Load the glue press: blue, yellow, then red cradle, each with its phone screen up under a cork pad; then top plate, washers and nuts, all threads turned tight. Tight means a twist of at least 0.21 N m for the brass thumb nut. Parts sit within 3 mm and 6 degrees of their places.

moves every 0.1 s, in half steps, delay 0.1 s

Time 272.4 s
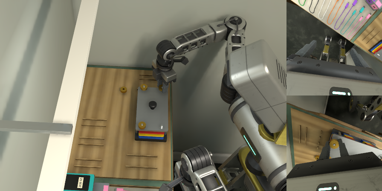C550 R532797509500600499541499409027e598736536 L540758369500600500469500595110e572717306

R498500500502608500500
R498500500502608500500e500504502
R498500500502610500500
R498500500502610500500
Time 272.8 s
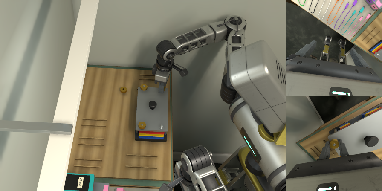C550 R532797509500600499461499408027e598736536 L540758369500600500469500595110e572717306

R500500500502608500500e500500500
R500500500502608500500
R500500500502608500500e498502500
R500500500502608500500
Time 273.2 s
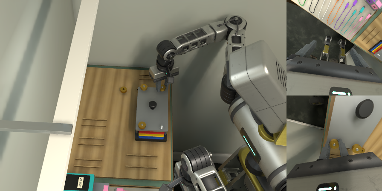C550 R531797509500600499406499467027e599736536 L540758369500600500469500595110e572718306

R500500500502608500500
R500500500502608500500e498500500
R500500502500604500500
R500500500500586500500
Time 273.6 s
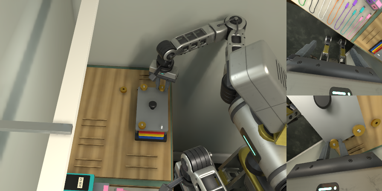C550 R531797509500600500411500546027e598736536 L540758369500600500469500595110e572718306

R500500500500562500511e498506500
R500500500500534500500
hold
hold
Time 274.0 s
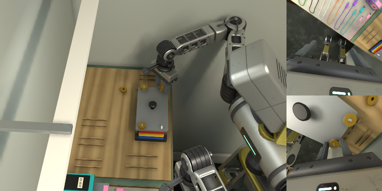C550 R531797509500600500436500577038e598736536 L540758369500600500469500595110e572717306

hold
hold
R500500500500476500500
R500500500500450500500
R500500500500424500500
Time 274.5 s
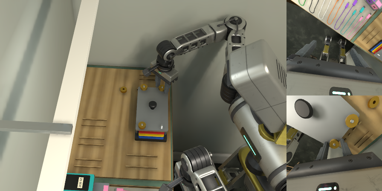C550 R531797509500600500426500568038e598736536 L540758369500600500469500595110e572717306

R500500500500402498500e496502501
R500500500500394498500
R500500500500392500500
R500500502500392500500e500504500
